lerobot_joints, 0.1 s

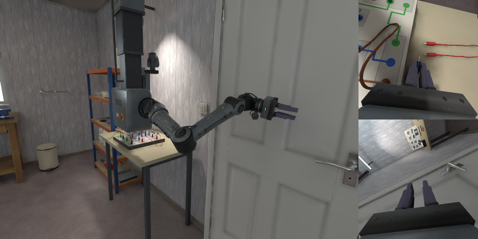R joints -29 69 62 99 -25 -70 1, 382 -848 1233, 31 -94 -16, 19 22 -96, 25. L joints -59 130 -3 83 -65 43 102, 257 608 846, -61 -4 -79, -6 100 0, 11. Torso joints 354. Base. Camera -455 -1172 1355, 58 79 -20, 81 -59 2
{"right_j1.pos": -28.8, "right_j2.pos": 69.4, "right_j3.pos": 61.9, "right_j4.pos": 99.5, "right_j5.pos": -24.7, "right_j6.pos": -70.0, "right_j7.pos": 1.4, "right_grip.pos": 27, "left_j1.pos": -58.9, "left_j2.pos": 130.5, "left_j3.pos": -3.1, "left_j4.pos": 82.7, "left_j5.pos": -64.8, "left_j6.pos": 42.7, "left_j7.pos": 102.0, "left_grip.pos": 11, "t1.pos": 353.9, "forward.pos": 0.0, "left.pos": 0.0, "turn_left.pos": 0.0}

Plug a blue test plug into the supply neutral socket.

{"right_j1.pos": -28.8, "right_j2.pos": 69.3, "right_j3.pos": 62.0, "right_j4.pos": 99.5, "right_j5.pos": -24.7, "right_j6.pos": -70.0, "right_j7.pos": 1.3, "right_grip.pos": 27, "left_j1.pos": -44.1, "left_j2.pos": 128.0, "left_j3.pos": -8.8, "left_j4.pos": 90.1, "left_j5.pos": -64.8, "left_j6.pos": 37.8, "left_j7.pos": 101.9, "left_grip.pos": 0, "t1.pos": 353.9, "forward.pos": -0.1, "left.pos": 0.0, "turn_left.pos": 0.0}
